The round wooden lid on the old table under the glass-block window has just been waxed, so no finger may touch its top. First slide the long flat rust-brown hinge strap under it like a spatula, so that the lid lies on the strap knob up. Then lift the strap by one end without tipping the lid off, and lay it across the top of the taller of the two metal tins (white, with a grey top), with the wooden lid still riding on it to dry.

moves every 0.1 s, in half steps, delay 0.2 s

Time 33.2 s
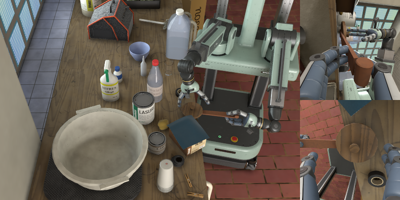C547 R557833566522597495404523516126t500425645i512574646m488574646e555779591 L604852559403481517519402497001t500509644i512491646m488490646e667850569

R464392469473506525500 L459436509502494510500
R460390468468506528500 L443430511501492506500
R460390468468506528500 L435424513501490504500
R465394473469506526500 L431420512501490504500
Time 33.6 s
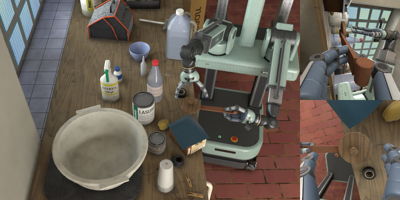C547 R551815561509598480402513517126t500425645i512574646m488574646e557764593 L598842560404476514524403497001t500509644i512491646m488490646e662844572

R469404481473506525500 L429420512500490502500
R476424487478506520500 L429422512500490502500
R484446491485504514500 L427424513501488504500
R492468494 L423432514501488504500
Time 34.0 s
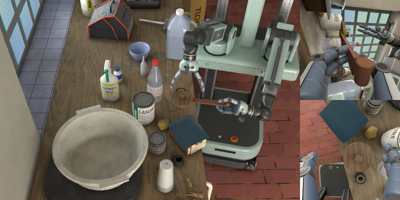C547 R545799557495593465402502519126t500425645i512574646m488574646e559753597 L586830562403476509524403498001t500509644i512491646m488490646e654833577

R497484497495500503500 L419442515501488504500
L413454516500488502500
L409466515499488502500
R500498500500500500500 L403478516499486502500
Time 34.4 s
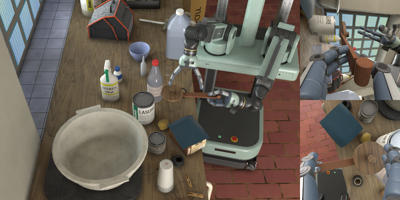C547 R544795556492592461402500520126t500425645i512574646m488574646e560751599 L573820564403476502524403499001t500509644i512491646m488490646e644826583

L399490515501486504500
L396496514501486504500
L396498512500486502500
L395500508499484502500
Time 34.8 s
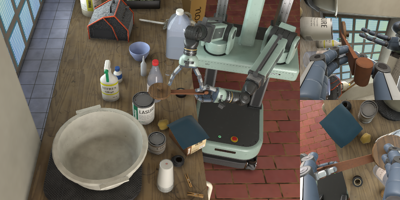C547 R544795556492592461402500520126t500425645i512574646m488574646e560751599 L556817566403476495524403501001t500509644i512491646m488490646e631824587

L395500506499484502500
L394502504499484502500
L398502501500484502500
L406502501500486502500
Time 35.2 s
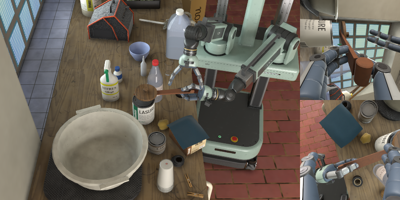C547 R544795556492592461402500520126t500425645i512574646m488574646e560751599 L539818567404476487524403504001t500509644i512491646m488490646e615825591

L418504501500488502500
L436508498
L452514497499494502500
L468518495
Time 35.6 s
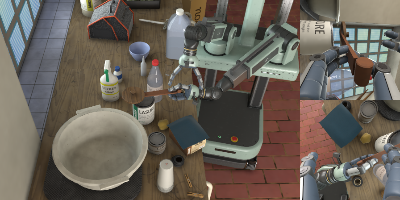C547 R544795556492592461402500520126t500425645i512574646m488574646e560751599 L524819567405476480524403505001t500509644i512491646m488490646e602826593

L479518497
L489512496501500504500
hold
hold
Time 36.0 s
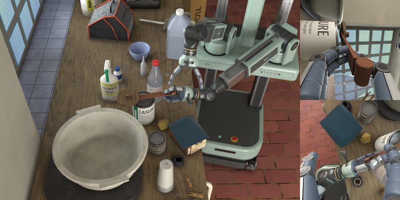C547 R544795556492592461402500520126t500425645i512574646m488574646e560751599 L520822566405476478524403506001t500509644i512491646m488490646e597829593

L502498500499500504500
hold
hold
hold
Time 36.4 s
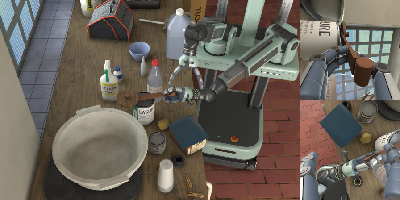C547 R544795556492592461402500520126t500425645i512574646m488574646e560751599 L520822566406475479524403505001t500509644i512491646m488490646e597830593

hold
hold
R504498499
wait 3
L500500500
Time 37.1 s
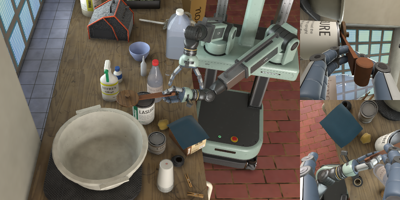C547 R544795556492592461402500520126t500425645i512574646m488574646e560751599 L520822566406475479524403505001t500509644i512491646m488490646e597830593

L500504500500500500500
L500508500
L500510500500502500500
L502506500500502500500
hold
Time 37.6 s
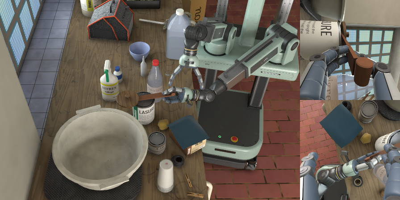C547 R544795556492592461402500520126t500425645i512574646m488574646e560751599 L519824566405476478523403505001t500509644i512491646m488490646e597831593

hold
hold
L500498500500500500500t500482491i500516493m500516493
L500500500t500494497i500506498m500506498
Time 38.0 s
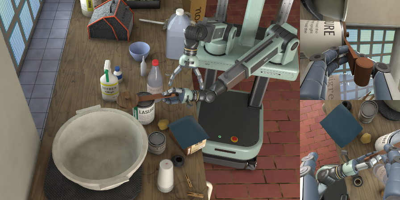C547 R544795556492592461402500520126t500425645i512574646m488574646e560751599 L520825566405477479522403505001t500509644i512491646m488490646e598831592

Lt500501500i500499500m500499500
Lt500503500i500497500m500497500
Lt500504500i500495500m500495500
L502498500t500518500i500483500m500483500
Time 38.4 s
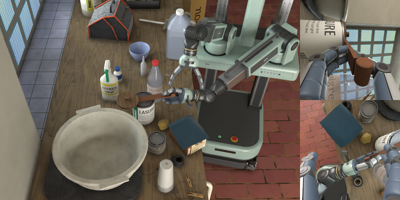C547 R544795556492592461402500520126t500425645i512574646m488574646e560751599 L520825566405478479522402505006t500511645i512488646m488488646e597830592

L508496500t500525500i500473499m500473499
L513494501t500521500i500480500m500480500
L517492502t500511500i500489500m500489500
L519490504
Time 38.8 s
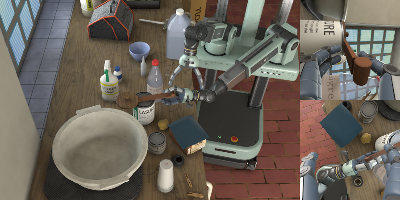C547 R544795556492592461402500520126t500425645i512574646m488574646e560751599 L520824567405477479522403505049t500533645i512467646m488467646e598830593

L522490505
L524490505
L532492507
L541494509
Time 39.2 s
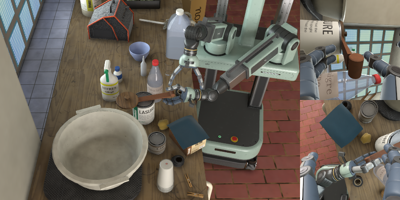C547 R544795556492592461402500520126t500425645i512574646m488574646e560751599 L524823567405477479522403505055t500536645i512464646m488464646e601829593

L550496511
L554498510
L554498510
L555496508
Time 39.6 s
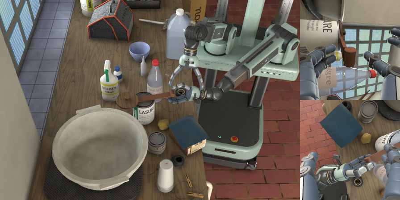C547 R544795556492592461402500520126t500425645i512574646m488574646e560751599 L531823569405477479522403505055t500536645i512464646m488464646e608828596

L560494501
L568494490
L576492482
L581490477
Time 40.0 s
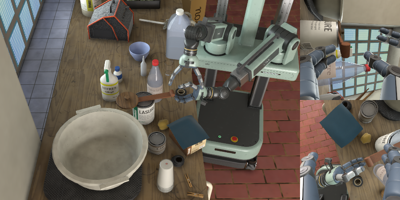C547 R544795556492592461402500520126t500425645i512574646m488574646e560751599 L541822569405477479522403505055t500536645i512464646m488464646e617827597

L571490477
L553492482
L530496489
hold
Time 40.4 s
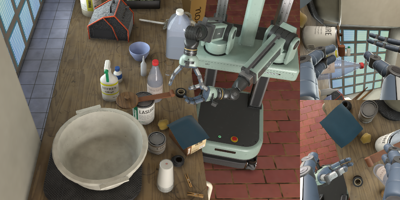C547 R544795556492592461402500520126t500425645i512574646m488574646e560751599 L553821566405477479522403505055t500536645i512464646m488464646e627826595

hold
L502498500
hold
hold
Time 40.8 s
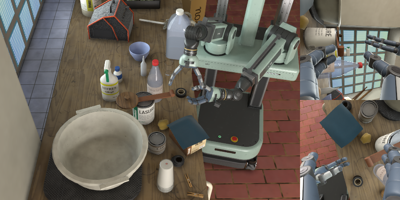C547 R544795556492592461402500520126t500425645i512574646m488574646e560751599 L554821565405477479522403505055t500536645i512464646m488464646e629826595

hold
hold
hold
hold
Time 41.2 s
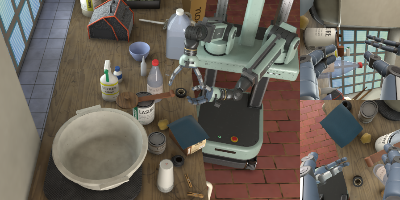C547 R544795556492592461402500520126t500425645i512574646m488574646e560751599 L554821565405477479522403505055t500536645i512464646m488464646e629826595

hold
hold
hold
hold
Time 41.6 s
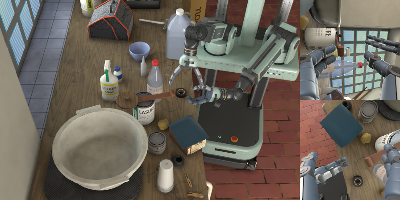C547 R544795556492592461402500520126t500425645i512574646m488574646e560751599 L554821565405477479522403505055t500536645i512464646m488464646e629826595

done
